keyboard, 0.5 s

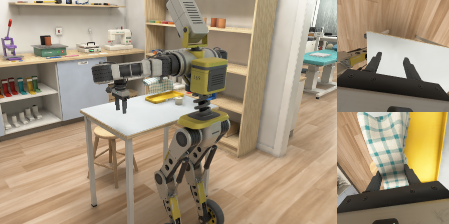R -68 523 2144, -13 98 14, 66 19 -73, 58. L -252 541 1495, 0 100 0, -65 0 76, 60. Base. Camera 651, 1 34 94, 100 -3 0

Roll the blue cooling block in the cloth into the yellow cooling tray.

R> x9
